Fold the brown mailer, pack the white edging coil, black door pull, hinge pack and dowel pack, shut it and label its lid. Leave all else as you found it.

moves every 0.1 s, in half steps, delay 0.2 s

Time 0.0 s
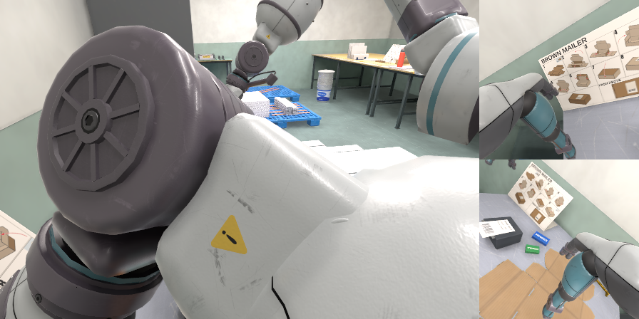C527 R487573417500600500411500454119t521486652i530630654m506630655e585439460 L463568274500600500589500546119t521513652i530370654m506370654e577550223

hold
B499499500
B498496499
B496491498
B494486497
B492482496
B490478495
B489474494
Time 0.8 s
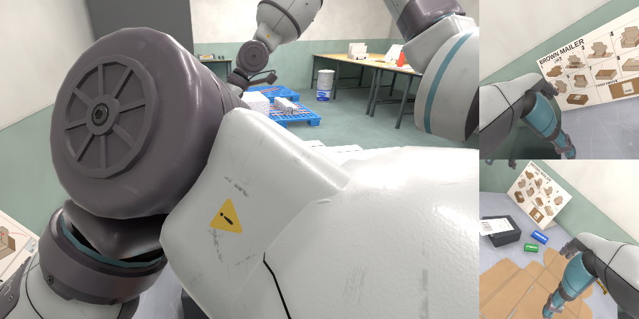C527 R488573420500600500411500454119t521486652i530630654m506630655e585438464 L463568278500600500589500546119t521513652i530370654m506370654e576550226

B487471494
B486468493
B484465493
B483462492
B482461492
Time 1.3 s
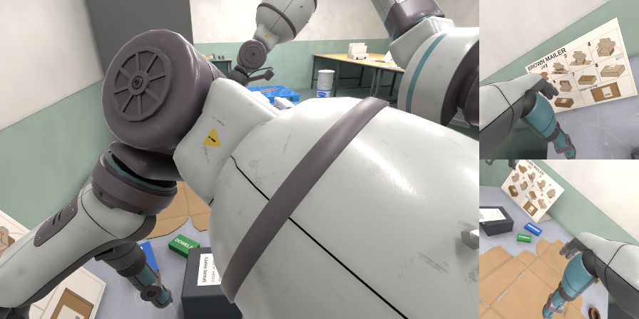C527 R488573439500600500410500456119t521486652i530630654m506630655e587439480 L460568297500600500590500544119t521513652i530370654m506370654e573550243

B482460491
B482460491
B482460491
B482460491
B482461491
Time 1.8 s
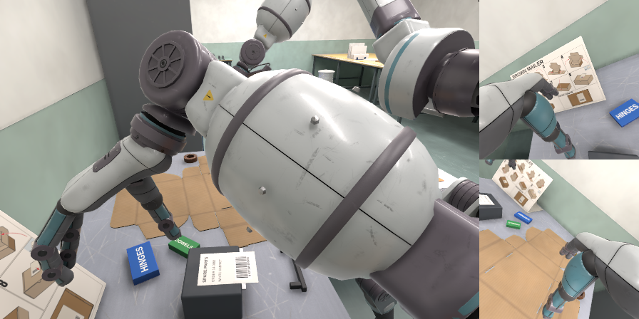C527 R490573466500600500409500459119t521486652i530630654m506630655e589439504 L458568325500600500591500541119t521513652i530370654m506370654e568550267

B483462492
B484464493
B485467493
B486470493
B488474494
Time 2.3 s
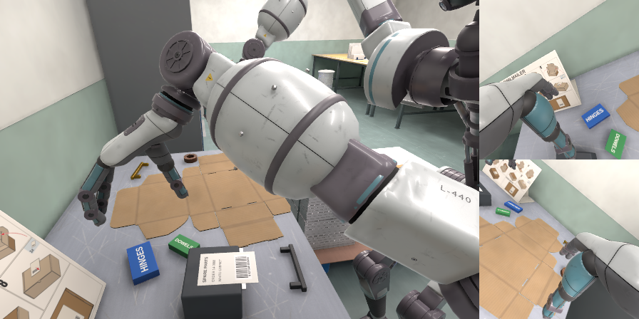C527 R492573493500600499408500461119t521486652i530630654m506630655e593439528 L456567353500600500592500538119t521513652i530370654m506370654e565550292

B490477495
B492481496
B494485497
B495490498
B497495499
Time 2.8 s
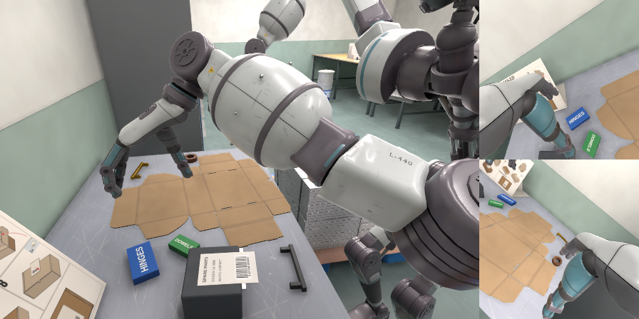C527 R494573510500600499407500463119t521486652i530630654m506630655e596439543 L455567371500600500593500536119t521513652i530370654m506370654e563550308

hold
B500499500
hold
B499497499
B498496499
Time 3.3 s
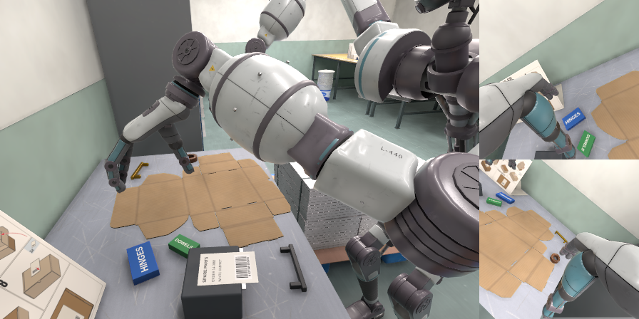C527 R495573514500600500407500464119t521486652i530630654m506630655e596439547 L455567374500600500593500536119t521513652i530370654m506370654e563550311

B498495499
B498495499
B497494498
B497493498
B497492498
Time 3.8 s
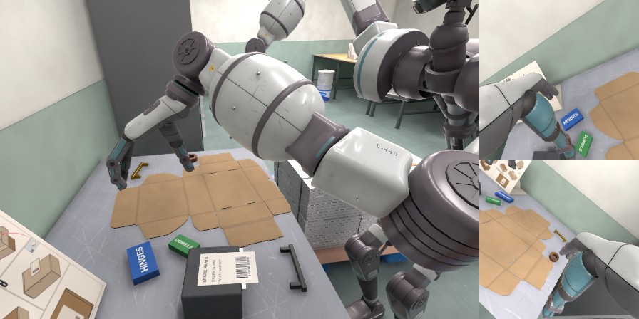C527 R495573516500600500407500464119t521486652i530630654m506630655e596439549 L455567377500600500593500536119t521513652i530370654m506370654e562550314

B496492499
B496492498
B496491498
B496490498
B495490498
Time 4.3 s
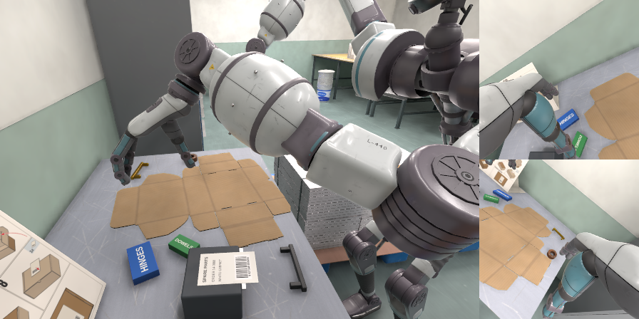C527 R496573521500600500407500464119t521486652i530630654m506630655e597439553 L455568382500600500594500535119t521513652i530370654m506370654e562550318

B495490498
B496490498
B496489498
B495489497
B495489497
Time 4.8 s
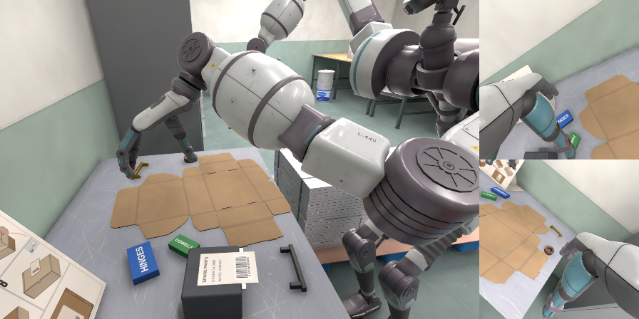C527 R497573528500600500406500465119t521486652i530630654m506630655e599439559 L455568390500600500594500535119t521513652i530370654m506370654e561550325

B495490498
B496490498
B496490498
B496490498
B496491498
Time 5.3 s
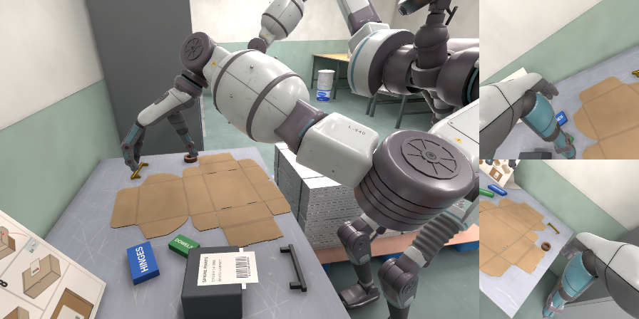C527 R498573536500600500406500466119t521486652i530630654m506630655e600439566 L455568398500600500594500534119t521513652i530370654m506370654e561550331

B496492498
B496492498
B496493499
B497493499
B498494499
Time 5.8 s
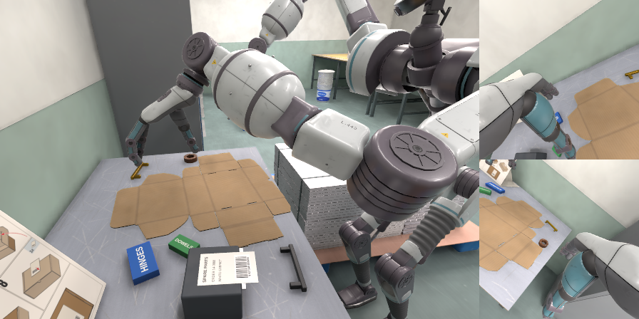C527 R499573541500600500406500467119t521486652i530630654m506630655e601439571 L455568403500600500594500533119t521513652i530370654m506370654e560550337

B498495498
B498496499
B498496499
hold
B499498499
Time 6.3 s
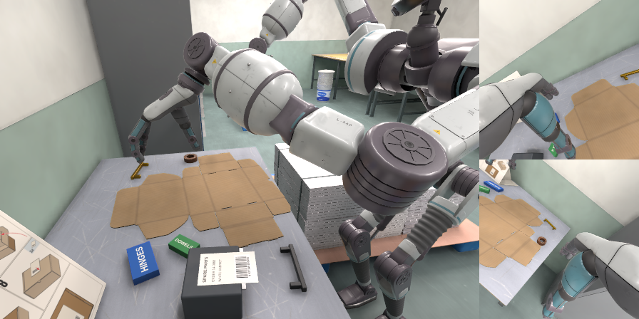C527 R499573546500600500406500467119t521486652i530630654m506630655e602439575 L455568408500600500595500533119t521513652i530370654m506370654e560550341

hold
hold
hold
hold
hold
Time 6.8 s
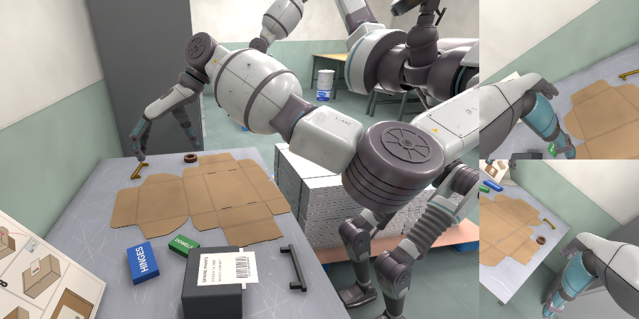C527 R500573547500600500406500467119t521486652i530630654m506630655e602439576 L455568409500600500595500532119t521513652i530370654m506370654e560550342

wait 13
R500498496502496492500
R501498489502490483500
R500498484502484476500
R501498482502482471500
R501498482503482470500
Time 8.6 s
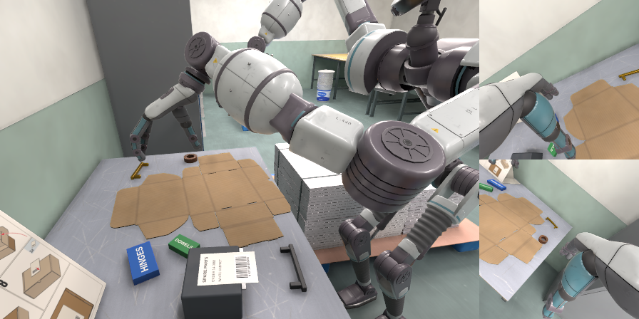C527 R500572546505600501407505464119t521486652i530630654m506630655e601438575 L455567409500600500595500532119t521513652i530370654m506370654e560550342

R501498482505484471500
R501498482505482471500
R501498482505482471500e449514488
R501500482504484472500e452516492
R500500487504488477500e457512490
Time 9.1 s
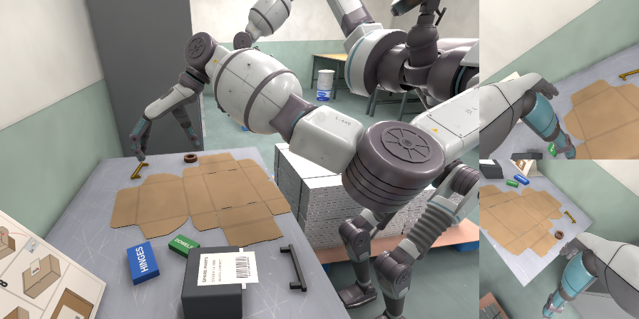C527 R502572542530595507418529451119t521486652i530630654m506630655e590440572 L455568409500600500595500532119t521513652i530370654m506370654e560550342

R500500491500492487500e474506493
Re490502497
hold
hold
hold
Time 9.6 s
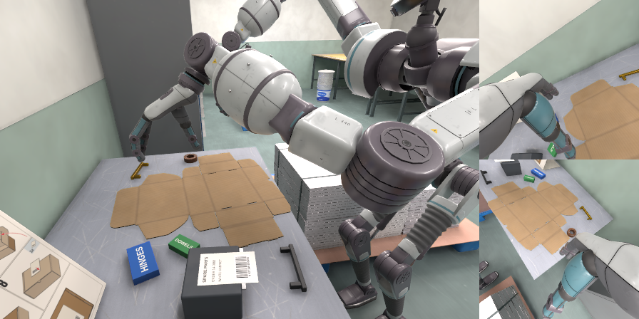C527 R502572539544589512429542444119t521486652i530630654m506630655e582442570 L454568409500600500595500532119t521513652i530370654m506370654e560550342

hold
R498500499499500502500
R497502494496500503500
R495504488493498505500e500510512
R492506482487496507500e500512516
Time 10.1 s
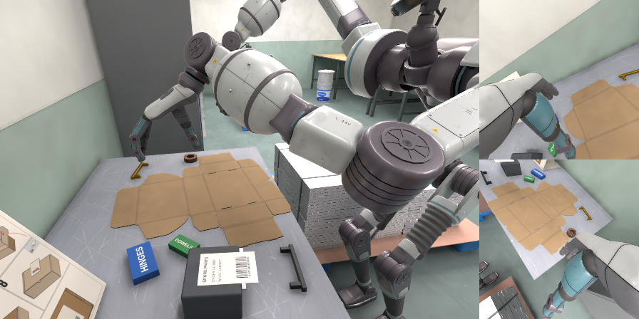C527 R502572539543589512429542444119t521486652i530630654m506630655e582442570 L455568409500600500595500532119t521513652i530370654m506370654e560550342

R487506477485496510500e501516519
R483508473483496511500e502522526
R482508470481496515500e503528531
R477506467477496517500e503530536
R474506463476496519500e504534539
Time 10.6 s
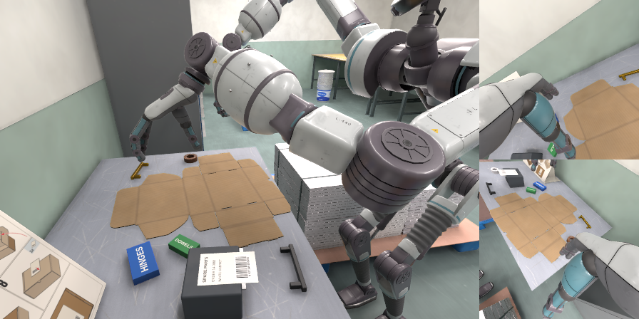C527 R500573535538593505428533439119t521486652i530630654m506630655e582446575 L455568409500600500595500532119t521513652i530370654m506370654e560550342

R471506461477498522500e504540543
R467504461475500525500e506546547
R464502462474502527500e506550547
R460502465476504528500e505558549
R456502467477506529500e504562550
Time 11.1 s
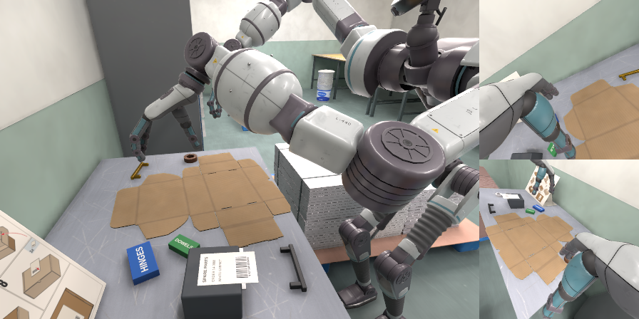C527 R493575525523597487426508433119t521486652i530630654m506630655e583455584 L455568409500600500595500532119t521513652i530370654m506370654e560550342

R456502472479508530500e503568552
R456504476482512529500e504572550
R456508480483514527500e504580550
R459512484487516525500e502584547
R460518490491518520500e502588547
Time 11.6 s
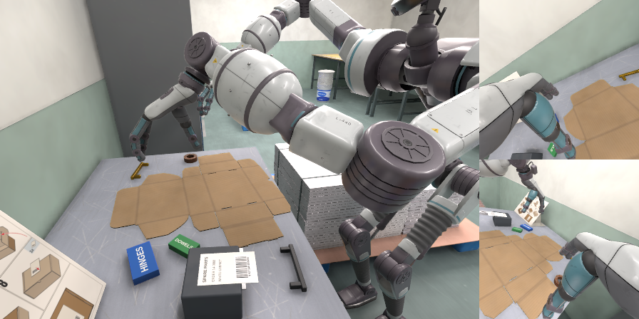C527 R480575515495594467425475439119t521486652i530630654m506630654e583470596 L455568409500600500595500532119t521513652i530370654m506370654e560550342

R465524492496520516500e500590541
R473532495499518511500
R481538497503516506500
R485540499509514505500e502596530
R491542500513510500500e500592525
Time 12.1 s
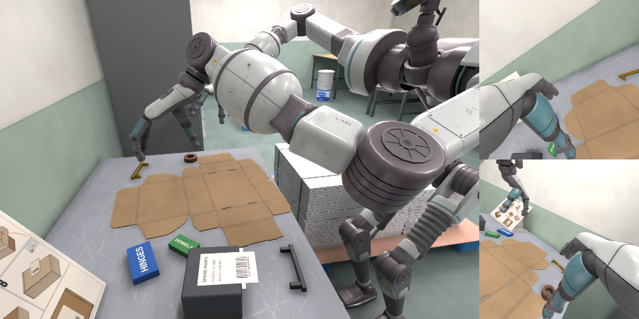C527 R470579512477590463422460452119t521486652i530630654m506630655e583490606 L455568409500600500595500532119t521513652i530370654m506370654e560550342

R498544499516506495500e498584520
R504542502519500494500e494572511
R510540503523496492500e497566510
R514536503524490490500e496558507
R520534502524486490500e495550504
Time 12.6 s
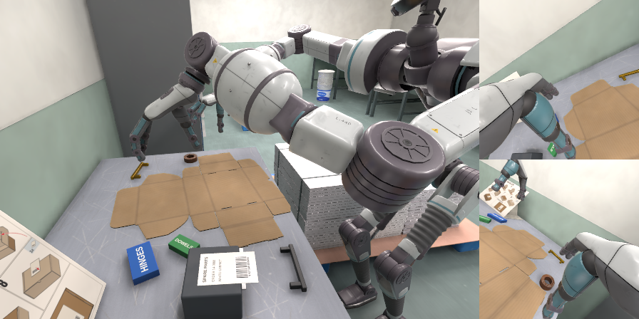C527 R468590512474593474418465455119t521486652i530630654m506630655e582511611 L455568409500600500595500532119t521513652i530370654m506370654e560550342

R525530500524482490500e495544502
R529526497523476487500
R532518495521472486500
R536516492518468487500
R541512488516466488500
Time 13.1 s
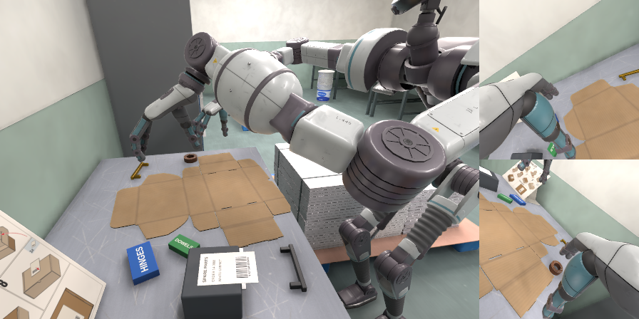C527 R473599513484598491422482440119t521486652i530630654m506630655e581524612 L455568409500600500595500532119t521513652i530370654m506370654e560550342

R543506485511462488500
R544502483508460489500
R544498483506458489500
R543496480503458490500
R543492480500458491500e489532494
